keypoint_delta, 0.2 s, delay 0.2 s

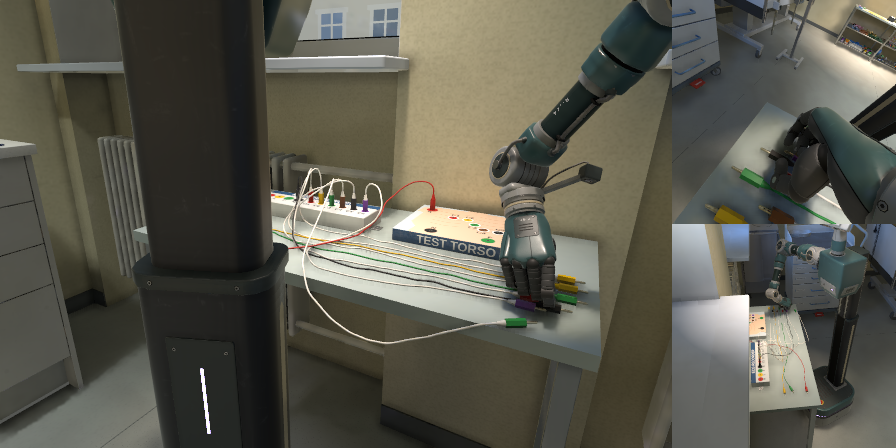R 331 321 577, 28 95 -13, -42 0 -91, 9, tips 17 30 106, 18 65 108, 6 43 74, -10 40 66, -21 39 59. Base. Camera 338, 0 32 95, 100 -1 0

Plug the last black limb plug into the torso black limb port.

R507509490500499520509499507t500500500i500500500m500500500r500500500l499500499 B500500500
